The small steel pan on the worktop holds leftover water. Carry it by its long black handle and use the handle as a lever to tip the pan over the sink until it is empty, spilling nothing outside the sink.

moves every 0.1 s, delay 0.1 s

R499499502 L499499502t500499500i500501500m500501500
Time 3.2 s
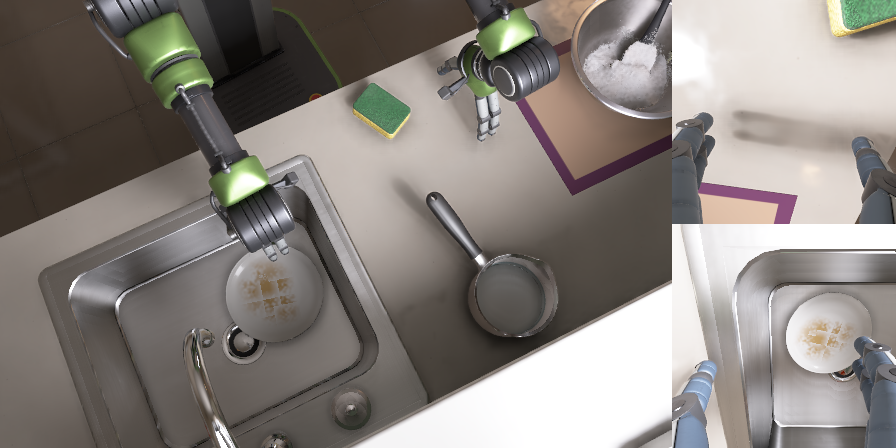C576 R463749309500600500552500415126t500425646i512574647m488574647e430663364 L558749367500600500448500586126t500575645i512426647m488426647e525663421

R505495497500501498500 L501496495498502501500t500491500i500509500m500509500
R515490489499502495500 L505491485494505502500t500488500i500512500m500512500
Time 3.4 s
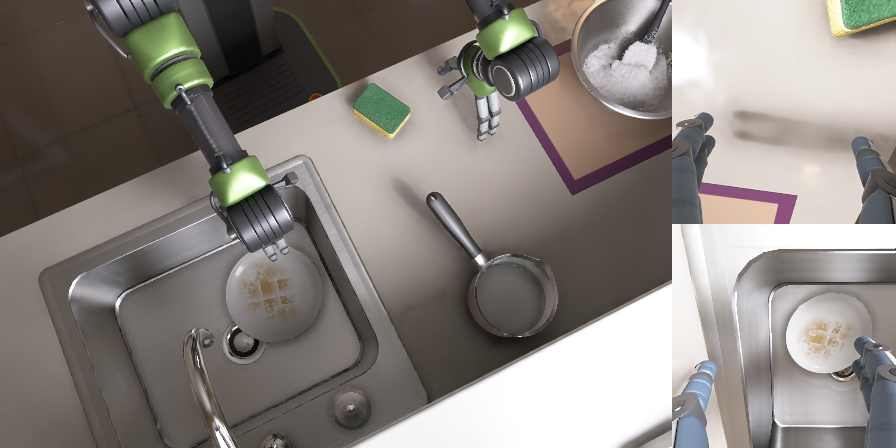C576 R463749309500600500552500415126t500425646i512574647m488574647e430663364 L558749367500600500448500586126t500574646i512427647m488427647e525663421

R525485482496503490500 L509484473489509503500t500489500i500511500m500511500
R532484480493505486500 L511478466485513504500t500489500i500511500m500511500
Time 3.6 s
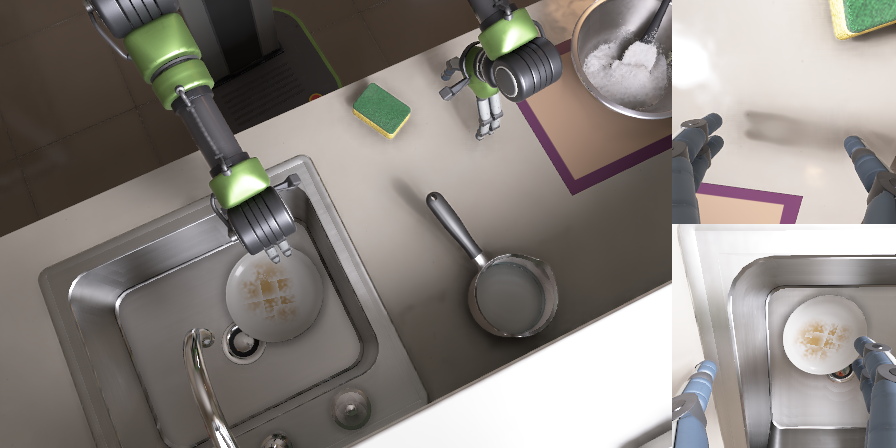C576 R466747307502600500551498414126t500425646i512574647m488574647e431661363 L559748364499600497450502587112t500566646i512436647m488436647e526661420

R531484485489505483500 L511472463482515504500t500489500i500511500m500511500
R526484495487505481500 L510467464480516503500t500489500i500511500m500511500
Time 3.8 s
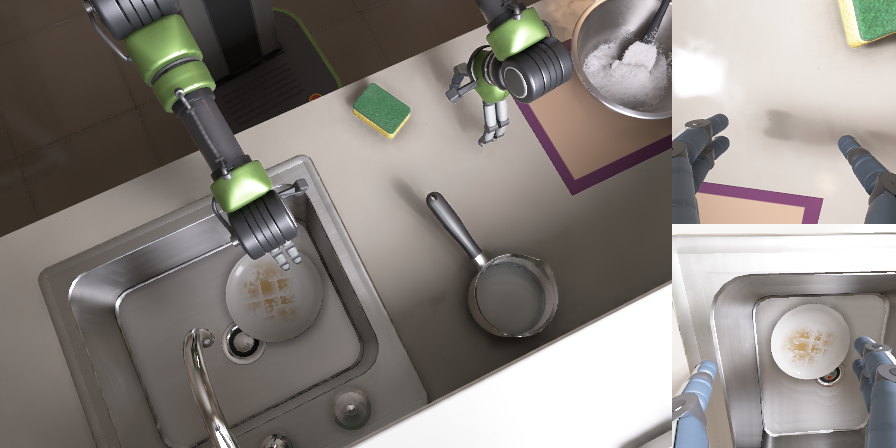C576 R471745304510599496549492413126t500425646i512574647m488574647e432659361 L561745358496599490456508590101t500560646i512442647m488442647e527659419

R516484511485505480500 L508463466478515502500t500489500i500511500m500511500
R507482527484504480500 L505461471478515501500t500489500i500511500m500511500
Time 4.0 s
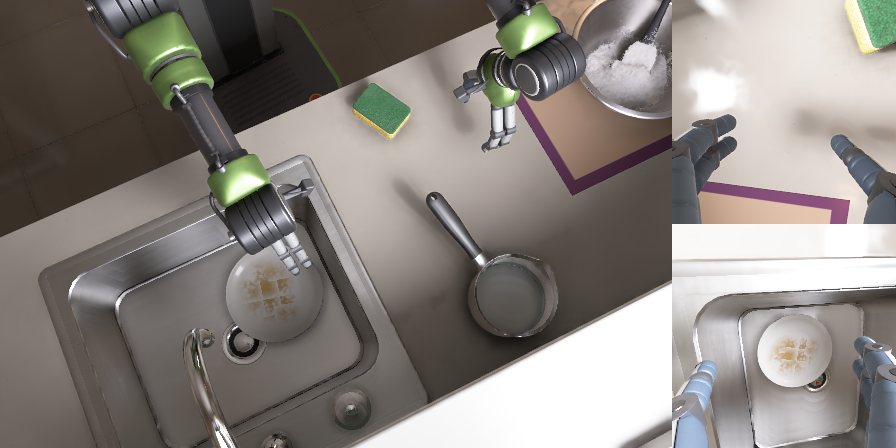C576 R476743302519598489545481413126t500425646i512574647m488574647e430663365 L562740352493598480464516592087t500553646i512449647m488449647e528658418

R497482544485503481500 L503459474478515501500t500489500i500511500m500511500
R489483558487502482500 L502457476478515501500t500489500i500511500m500511500
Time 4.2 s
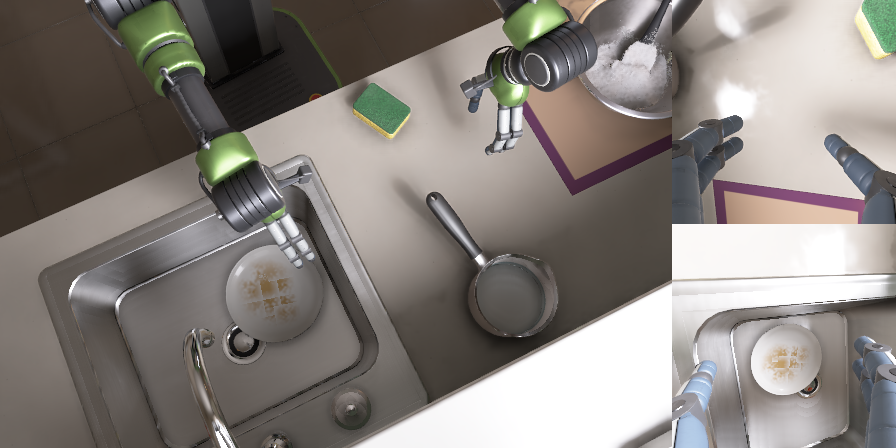C576 R477741306528594480540470414126t500425646i512574647m488574647e425672373 L563734347491595469471527592074t500546646i512455647m488455647e528660420

R482487567490500485500 L502455476477515501500t500493499i500505499m500505499
R478491571493499488500 L501455477477515501500t500498500i500502500m500502500
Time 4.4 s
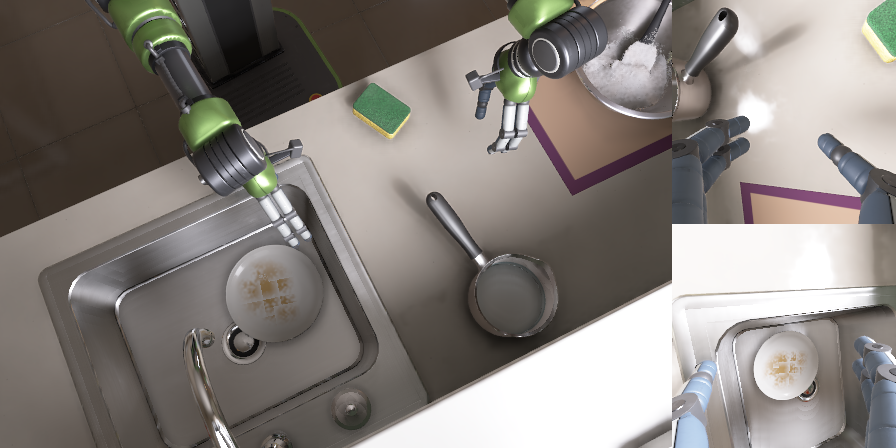C576 R476738314537589474536460416126t500425646i512574647m488574647e418680385 L564728343487590459478537590062t500540646i512461647m488461647e527662422

R475495572496498491500 L501453476477515500500t500493499i500505499m500505499
R472498571498497493500 L501453477477515500500t500484497i500513498m500513498
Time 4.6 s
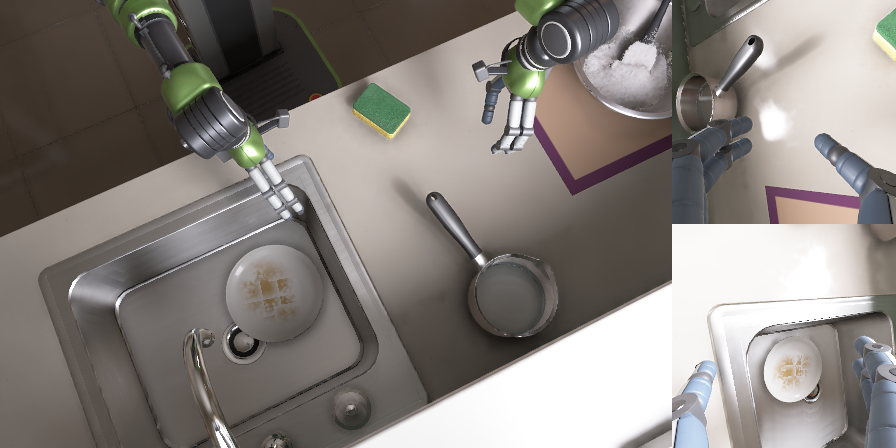C576 R473737325542586470534455418126t500425646i512574647m488574647e411686398 L564721339483585450485548586059t500538646i512462646m488462646e527663423

R471501571500495495500 L501452477478515500500t500496500i500503500m500503500
R470505569502494497500 L501452477477515501500t500505501i500498501m500498501
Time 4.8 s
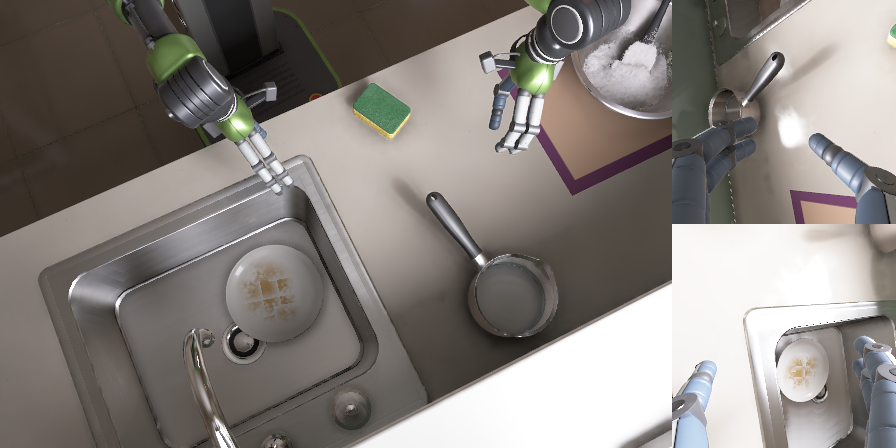C576 R469736336546584470533453419126t500425646i512574647m488574647e404689408 L564714335479578442491558581043t500529644i512469645m488469645e528664424

R470509569503493499500 L500451477477515500500i500494501m500494501
R469512567504493500500 L500451477477514500500
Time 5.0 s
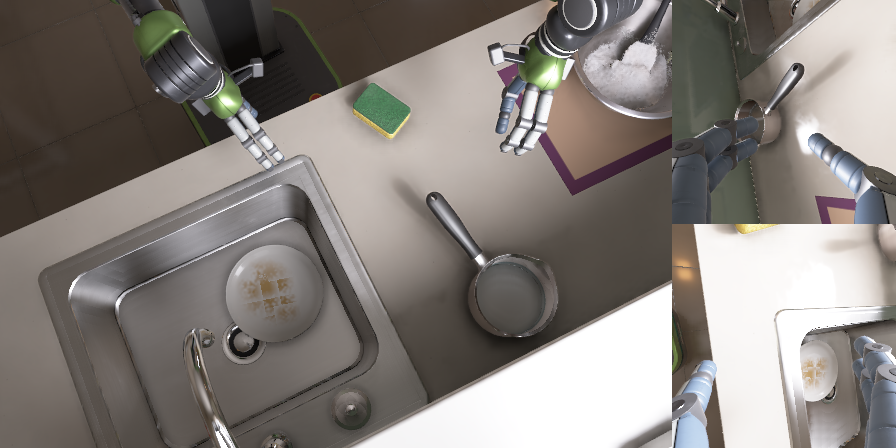C576 R464737346548583472535453419126t500425646i512574647m488574647e398690418 L564706331474571435497567574050t500534645i512466646m488466646e529663425

R468516566505492501500 L500451478477514500500
R467519565506492502500 L500450478477514500500
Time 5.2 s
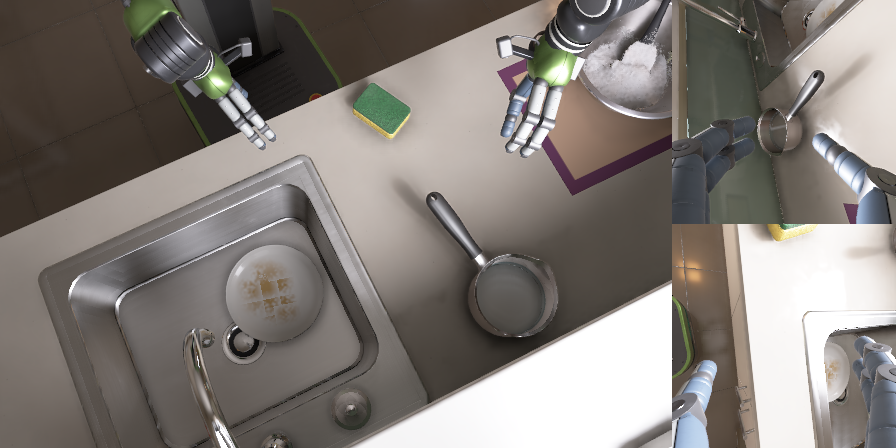C576 R459739356549584476538454420126t500425646i512574647m488574647e393689426 L564699327469563429503575566055t500537646i512464646m488464646e530663425

R468520562507491503500 L499451478477514500500
R469520559507491504500 L499450478477514500500
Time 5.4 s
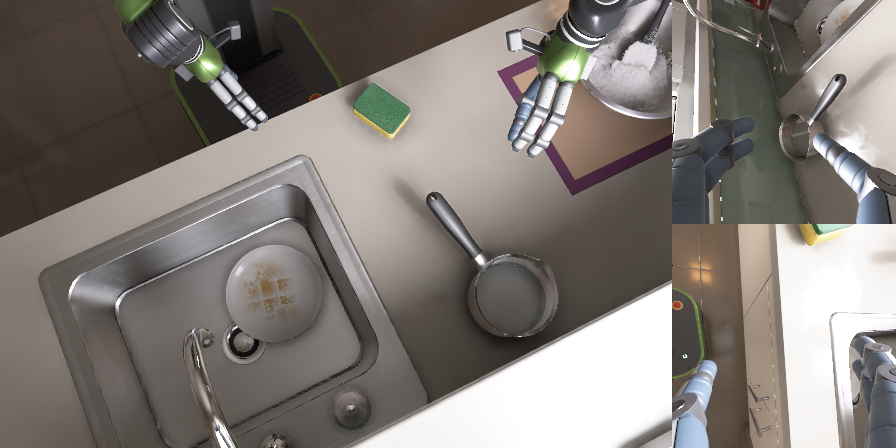C576 R454742366549585480542457420126t500425646i512574647m488574647e388688434 L564691324463554424507583556056t500537646i512464646m488464646e531661424

R472517553507491504500 L499450479477514500500
R475515545507493504500 L499450479477514499500
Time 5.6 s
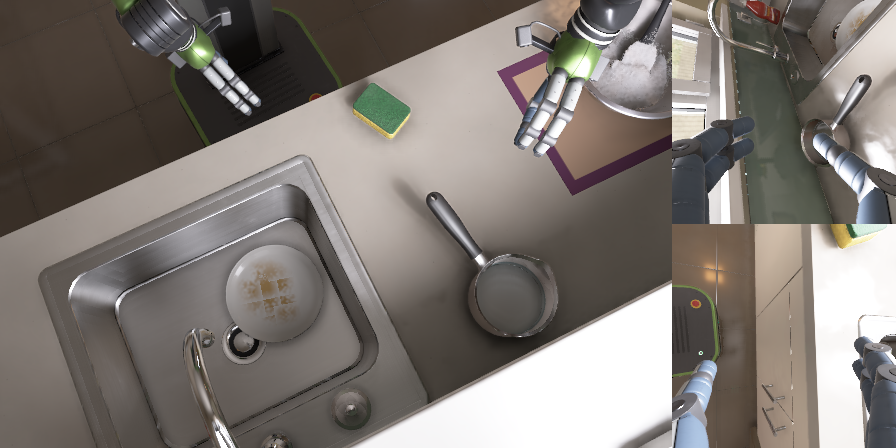C576 R450745375548586486547461421126t500425646i512574647m488574647e383687440 L564683320457545421511589545056t500537646i512464646m488464646e533660423

R482510533506494504500 L499450480476514499500
R489506520 L499449480476514499500
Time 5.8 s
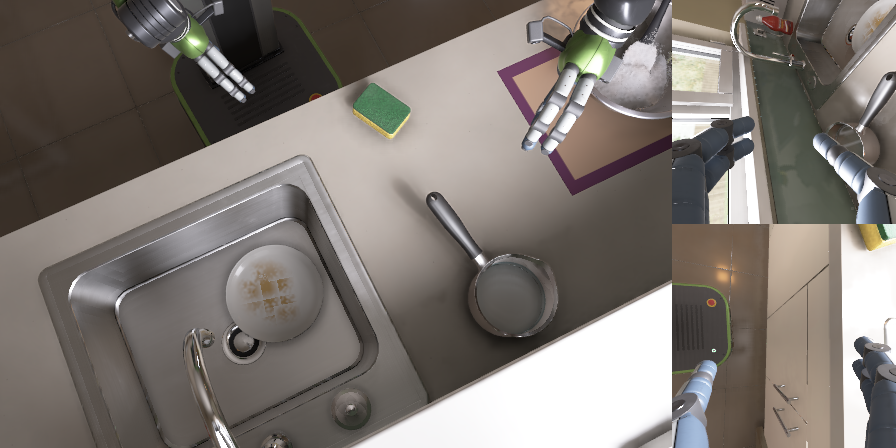C576 R446748382547588491551465421126t500425646i512574647m488574647e380685444 L564676317452536420515593533056t500537646i512464646m488464646e535657422

L499449480476514499500
L499449480476513499500
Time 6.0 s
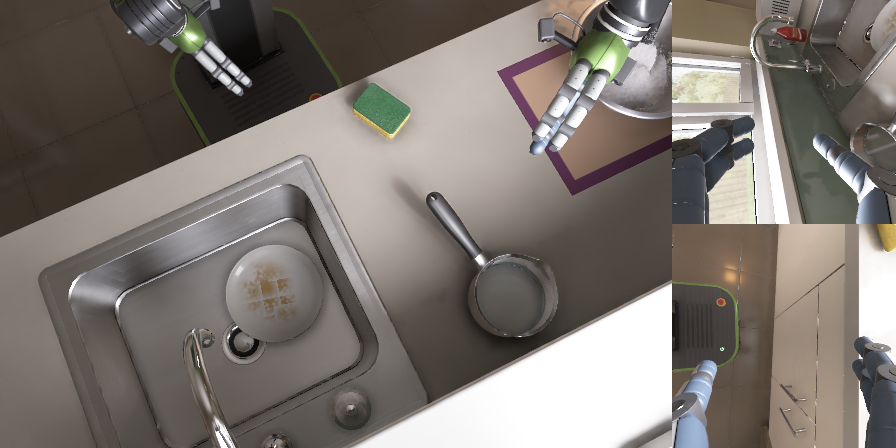C576 R444749385546589494553467422126t500425646i512574647m488574647e379685446 L564668314446526420517597519056t500537646i512464646m488464646e537655421

L498450480477513499500
L498452482478512500500
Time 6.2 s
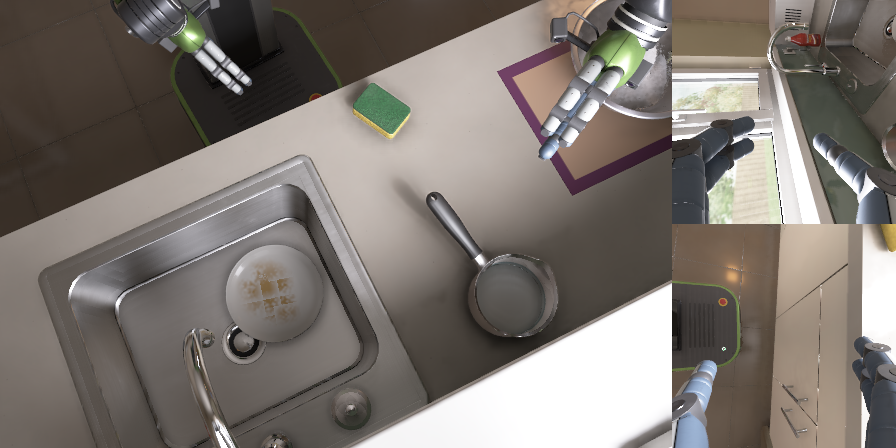C576 R444749386545589494553468422126t500425646i512574647m488574647e379685446 L563660310440516422519598506056t500537646i512464646m488464646e539651419

L498456484480511500500
L498462487483509500500
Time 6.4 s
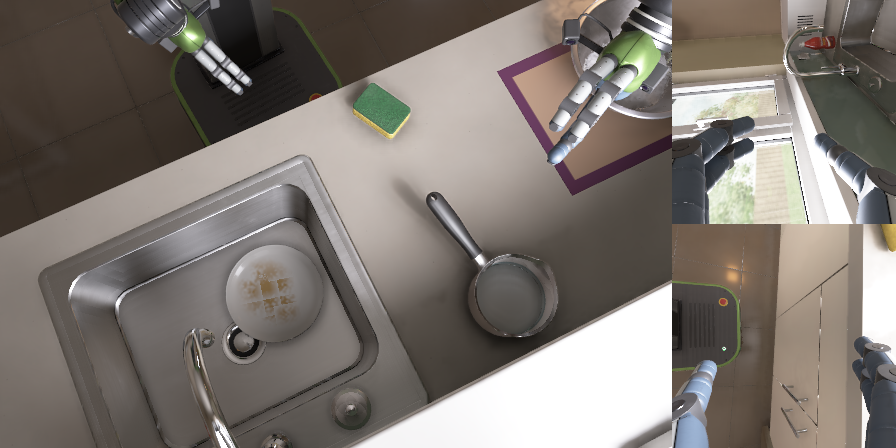C576 R444749386545589494553468422126t500425646i512574647m488574647e379685446 L563651307434505425519598491056t500537646i512464646m488464646e542645416

L499472491487506499500
L499483495
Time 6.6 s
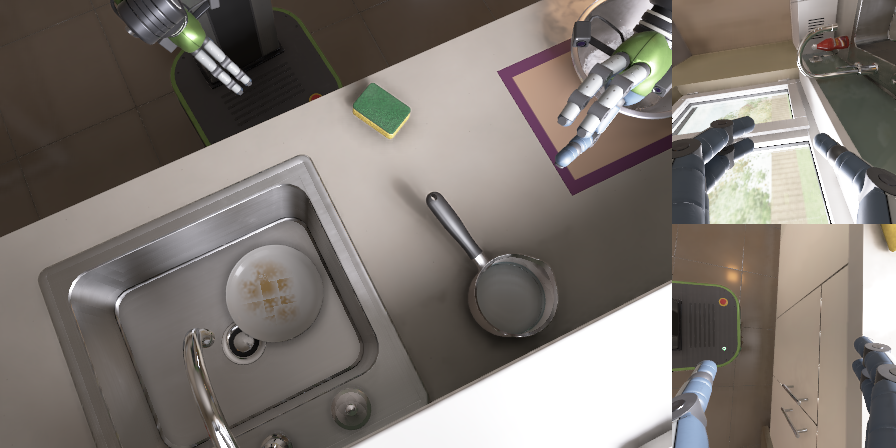C576 R444749386545589494553468422126t500425646i512574647m488574647e379685446 L563647305431501427518597484056t500537646i512464646m488464646e543642415

hold
hold
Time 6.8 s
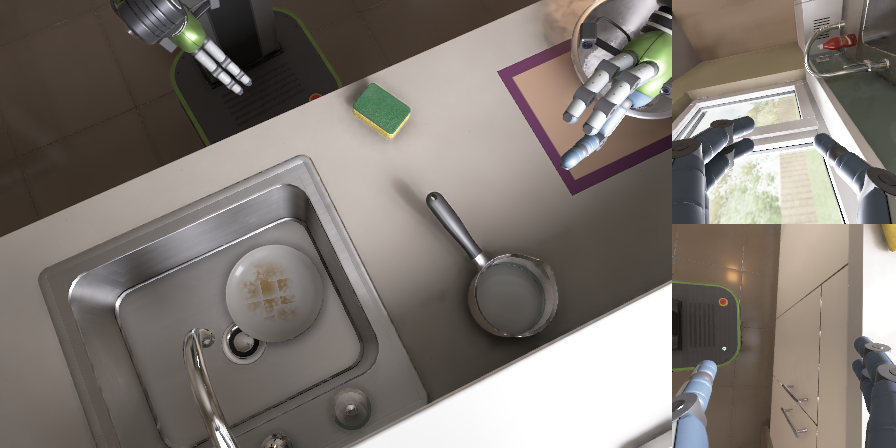C576 R444749386545589494553468422126t500425646i512574647m488574647e379685446 L563644304430498429519596479056t500537646i512464646m488464646e544640414

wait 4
R499499501 L498498502
L497498503
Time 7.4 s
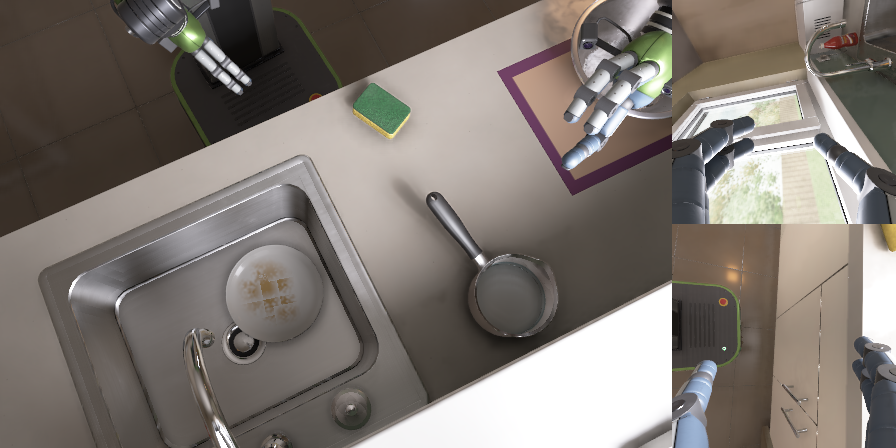C576 R444749386545589494553468422126t500425646i512574647m488574647e379685446 L563644304430498429519596479056t500537646i512464646m488464646e544640414

hold
hold
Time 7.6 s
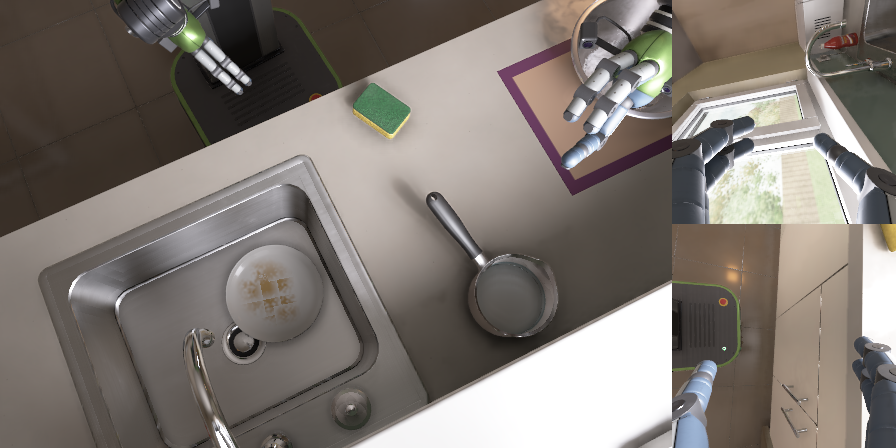C576 R444749386545589494553468422126t500425646i512574647m488574647e379685446 L563644304430498429519596479056t500537646i512464646m488464646e544640414

hold
R499500501 L499499501
hold
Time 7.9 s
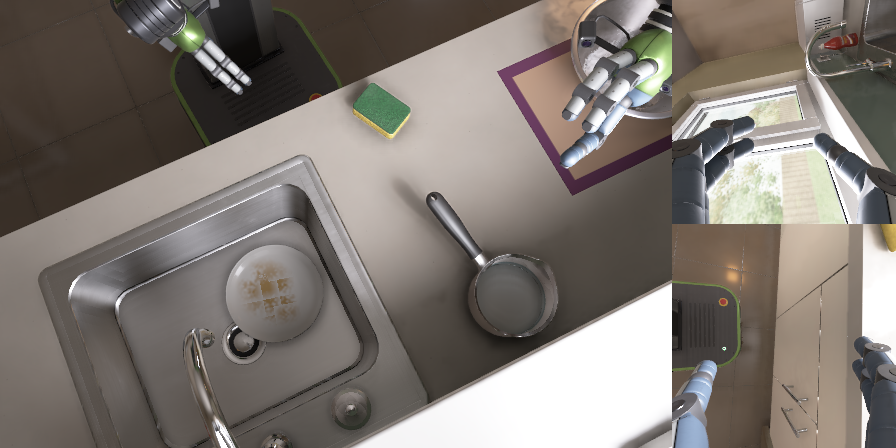C576 R444749386545589494553468422126t500425646i512574647m488574647e379685446 L562644304430498429519596479056t500537646i512464646m488464646e543641414

hold
R499501501 L499500501
R499504501e501505500 L499503501e501501499
R499509501e501510500 L499508501e501506499
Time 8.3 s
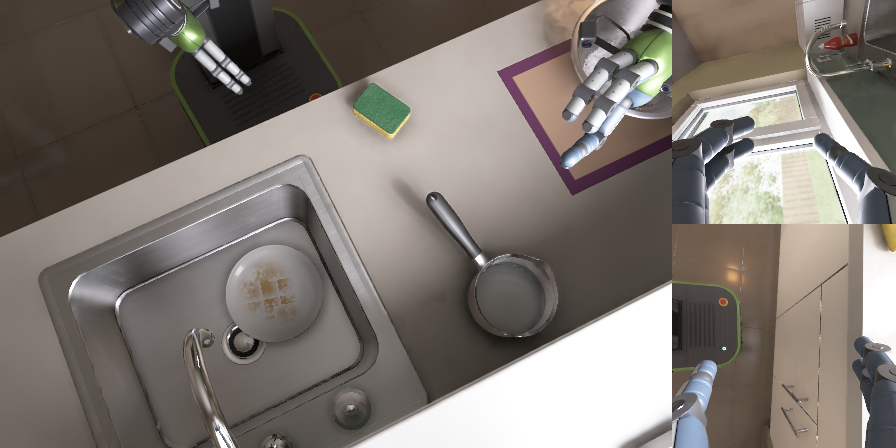C576 R444749386545589494553468422126t500425646i512574647m488574647e379685446 L563644304430498429519596479056t500537646i512464646m488464646e543640414

R499514501e501515499 L499513501e501512499
R499518500e501520499 L499518501e501517499
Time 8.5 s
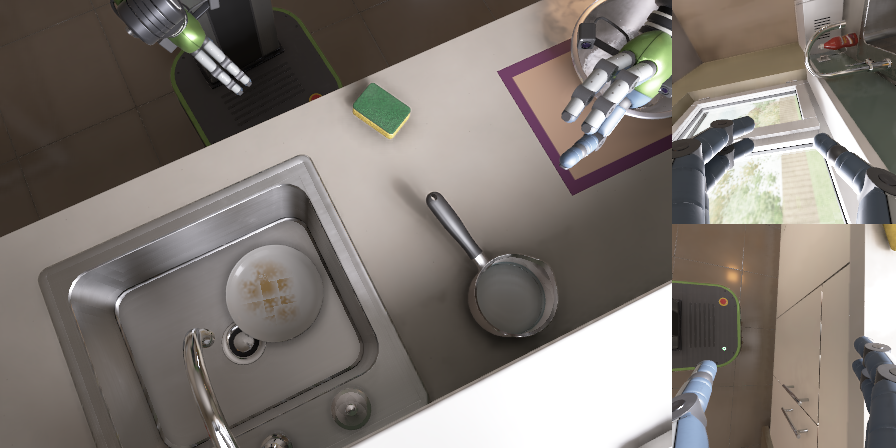C576 R444750386545589494553468422126t500425646i512574647m488574647e379685446 L563645304430498429519596479056t500537646i512464646m488464646e544641414

R499522500e501524499 L499522501e501521499
R499527500e501527499 L499527502e501524499
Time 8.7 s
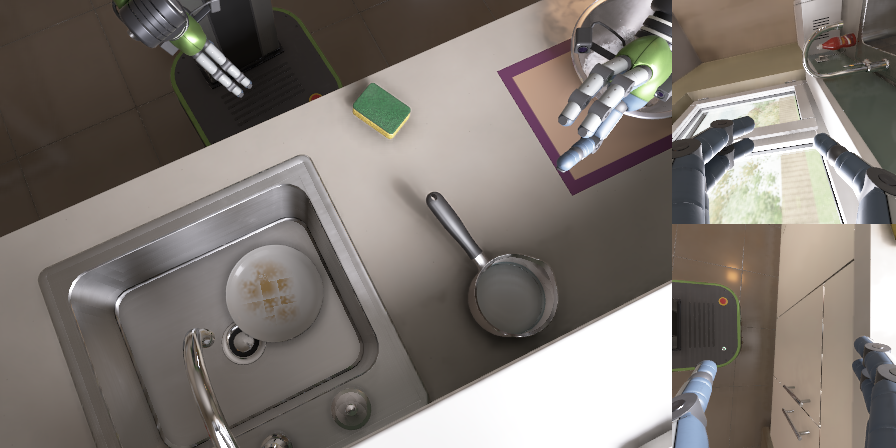C576 R444752386545589494553468422126t500425646i512574647m488574647e379688446 L563647304430498429519596479056t500537646i512464646m488464646e544644414

R500531501e501528499 L499531502e501526499
R500533501e501529499 L499532502e501527500
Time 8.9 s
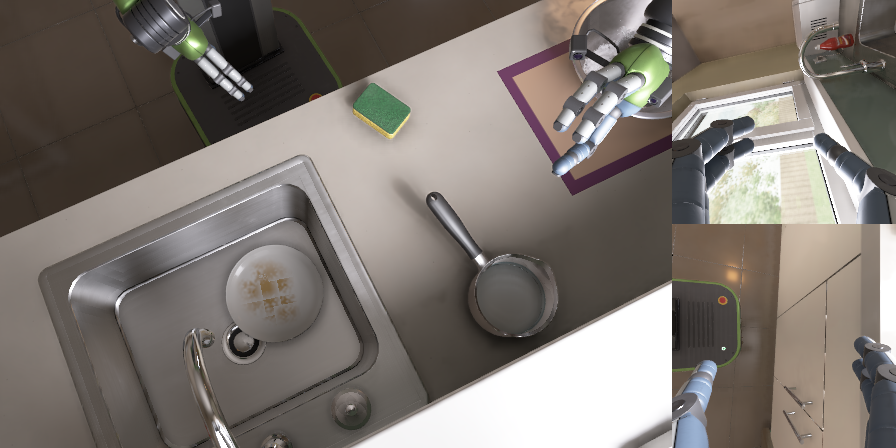C576 R444756386545589494553468422126t500425646i512574647m488574647e379692446 L563651304430498429519596479056t500537646i512464646m488464646e544647414

R500532501e501529499 L499531501e501527499
R499530501e501530499 L499529501e501527499
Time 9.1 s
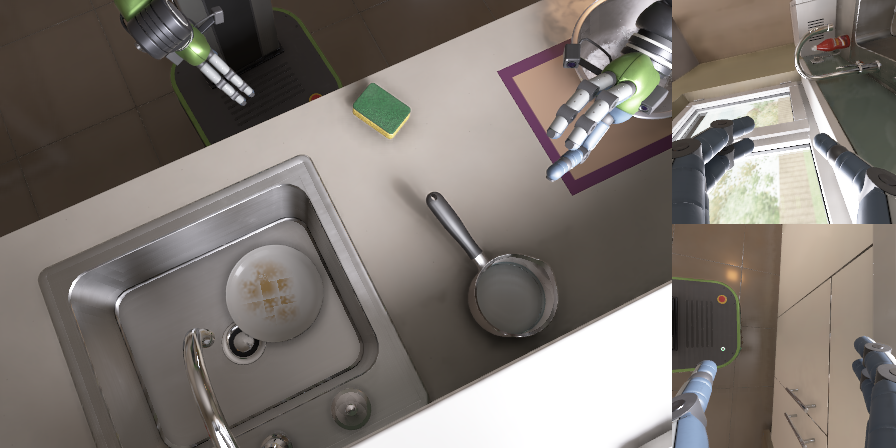C576 R444761386545589494553468422126t500425646i512574647m488574647e379696446 L563656304430498429519596479056t500537646i512464646m488464646e544652414

R499530501e501530499 L498529501e501527499
R499528501e501530499 L498527501e501527499
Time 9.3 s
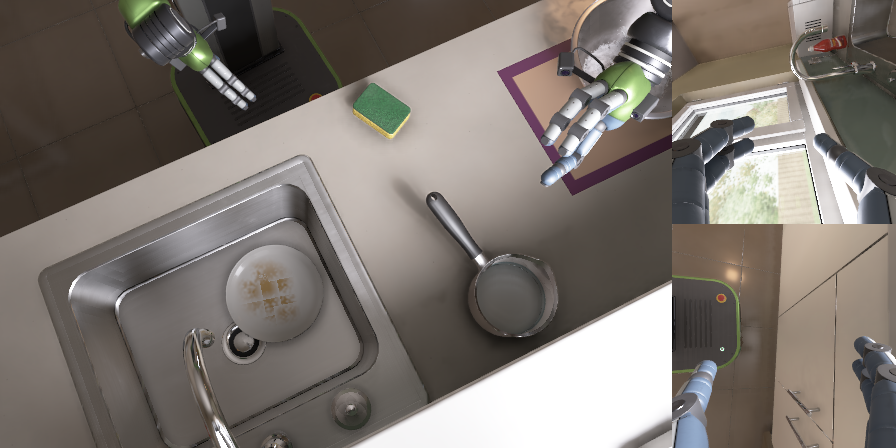C576 R444767386545589494553468422126t500425646i512574647m488574647e379703446 L563662304430498429519596479056t500537646i512464646m488464646e544659414

R499528501e501530499 L498528501e501527499
R499528501e501530499 L499528501e501527499
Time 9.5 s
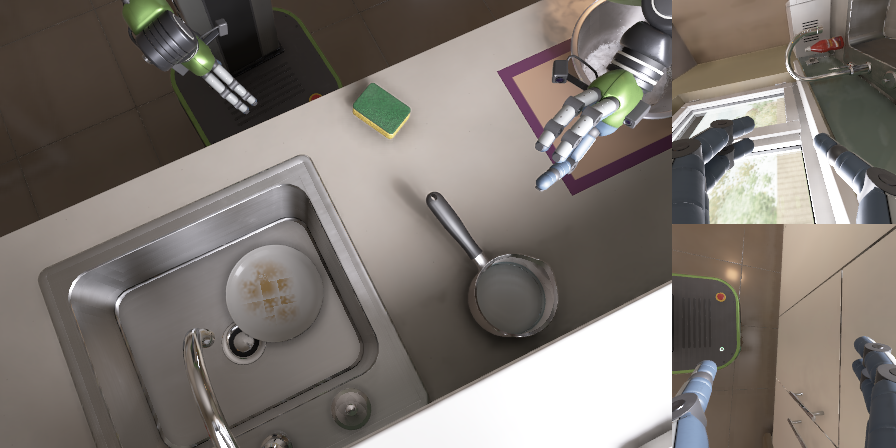C576 R444771386545589494553468422126t500425646i512574647m488574647e379705446 L563666304430498429519596479056t500537646i512464646m488464646e543661414

R499530501e501530499 L499529501e501527499
R500529500e501530499 L499528501e501527499
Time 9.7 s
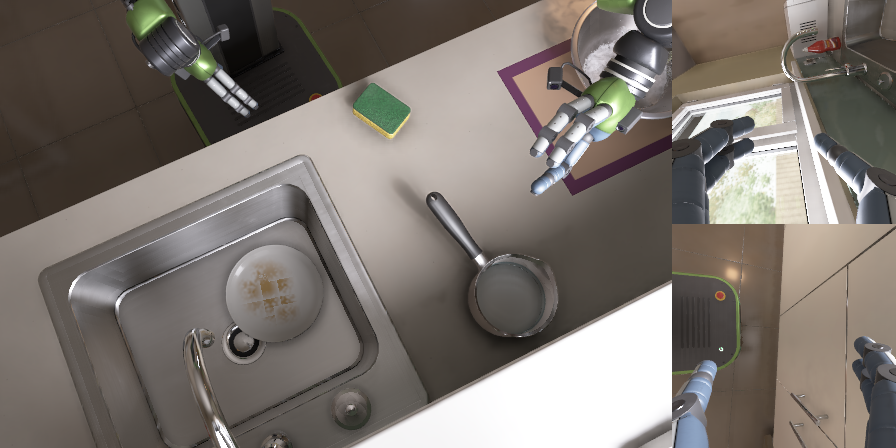C576 R444775386545589494553468422126t500425646i512574647m488574647e379709446 L562670304430498429519596479056t500537646i512464646m488464646e543665414

R500530500e501530499 L499529502e501527499
R500529500e501530499 L499528502e501527499
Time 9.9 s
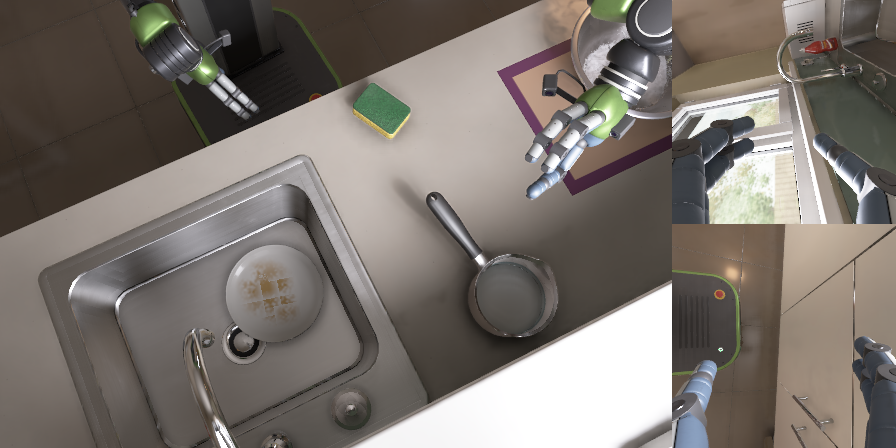C576 R444780386545589494553468422126t500425646i512574647m488574647e379714446 L563675304430498429519596479056t500537646i512464646m488464646e543670414

R499528501e501529499 L499528502e501527499
R499528501e501529500 L499527501e501526499
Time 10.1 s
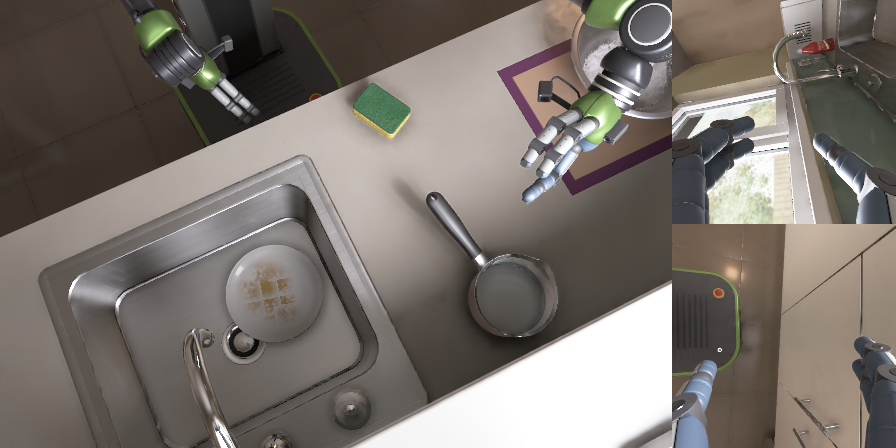C576 R444784386545589494553468422126t500425646i512574647m488574647e379718446 L562679304430498429519596479056t500537646i512464646m488464646e543674414

R499527501e501529500 L499527501e501526499
R500528501e501529499 L499527501e501526499
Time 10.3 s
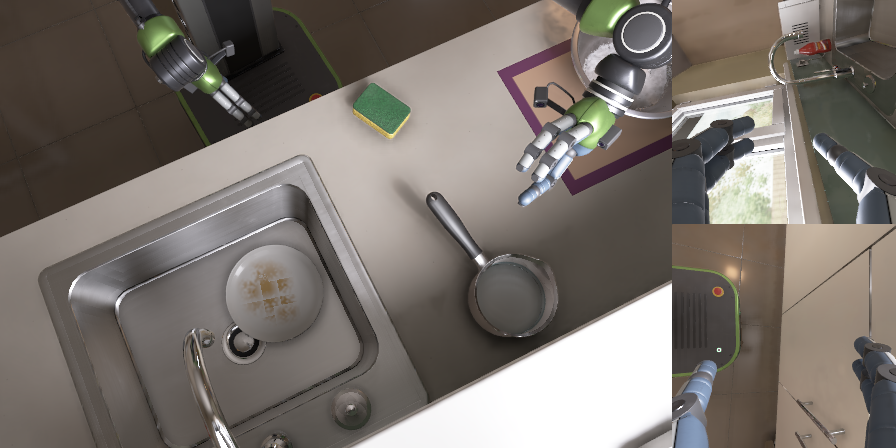C576 R444789386545589494553468422126t500425646i512574647m488574647e379722446 L563683304430498429519596479056t500537646i512464646m488464646e543679414

R500528501e501529499 L499527501e501526499
R500528500e501529499 L499527501e501526499
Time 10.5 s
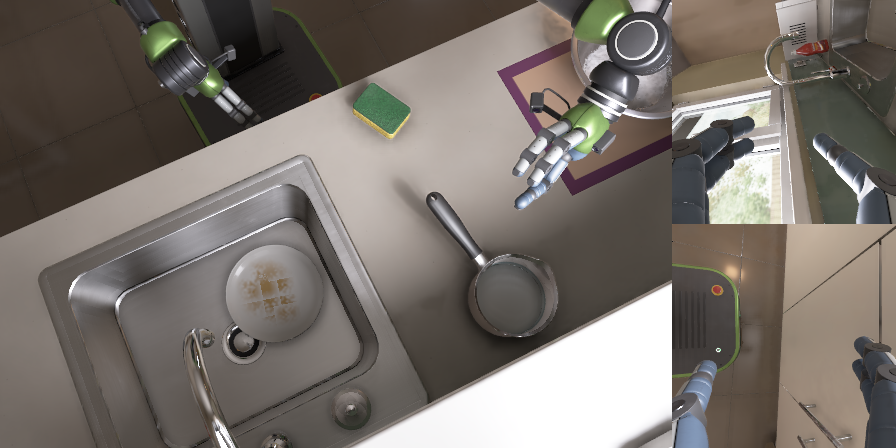C576 R444794386545589494553468422126t500425646i512574647m488574647e379729446 L563689304430498429519596479056t500537646i512464646m488464646e543685414

R499527500e501529499 L499527501e501526499
R499527500e501529500 L499527501e501526499
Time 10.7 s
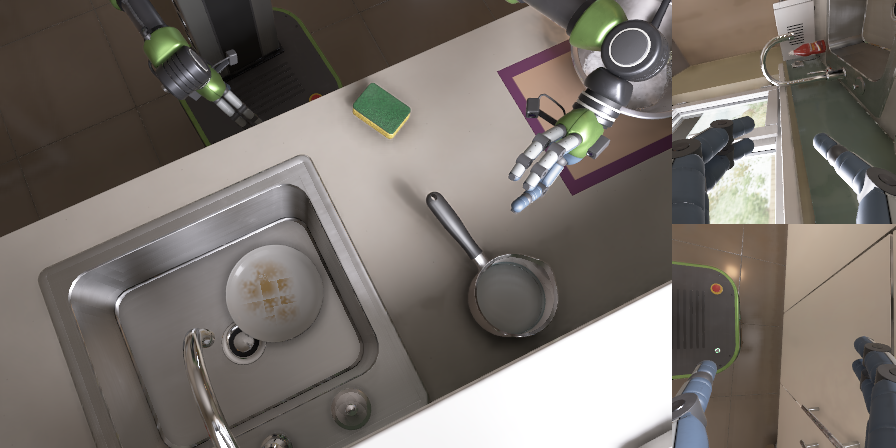C576 R444797386545589494553468422126t500425646i512574647m488574647e379731446 L563692304430498429519596479056t500537646i512464646m488464646e543687414

R499527501e501529500 L499527501e501526499
R499527501e501529500 L499527501e501527499
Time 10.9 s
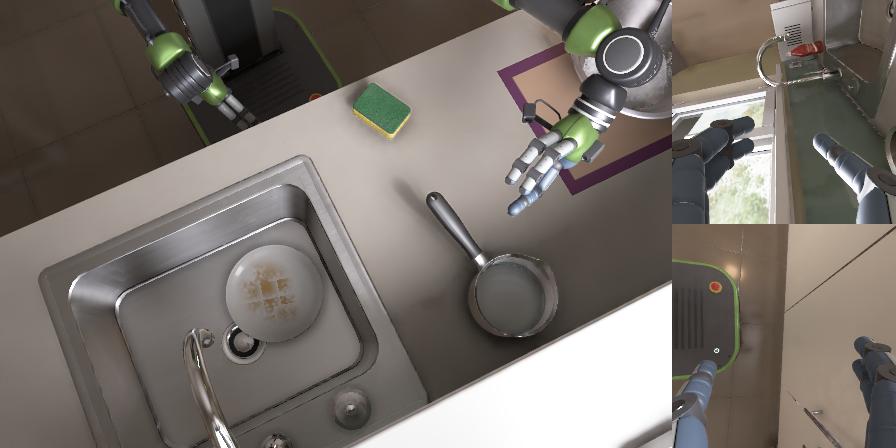C576 R444801386545589494553468422126t500425646i512574647m488574647e379735446 L563696304430498429519596479056t500537646i512464646m488464646e543691414

R500529501e501530499 L499528501e501527499
R500529501e501530499 L499528501e501527499
